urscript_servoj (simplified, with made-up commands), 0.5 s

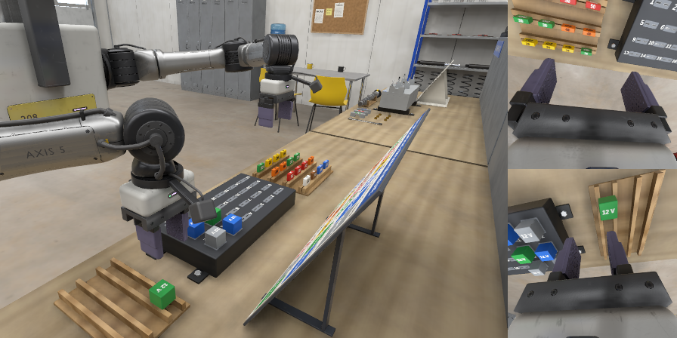R joints 85 26 -82 80 85 -94 53, 607 -127 112, 0 1 -100, 1 -100 -1, 40. L joints 98 57 -89 98 96 -97 41, 532 342 193, 0 0 -100, 0 -100 0, 94. Torso joints 281. Base. Camera 928 -386 409, -49 77 -41, 84 55 3
right: servoj([1.4832, 0.4518, -1.4380, 1.3953, 1.4825, -1.6475, 0.9277])
right: rq_move(147)
left: servoj([1.7168, 0.9921, -1.5573, 1.7028, 1.6685, -1.6947, 0.7174])
left: rq_move(0)
set_torso([0.281])
set_base([0.000, 0.000, 0.0000])

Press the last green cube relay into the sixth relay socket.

right: servoj([1.4247, 0.4764, -1.4495, 1.3268, 1.4382, -1.5905, 0.8244])
left: servoj([1.7166, 0.9909, -1.5574, 1.7019, 1.6685, -1.6943, 0.7177])
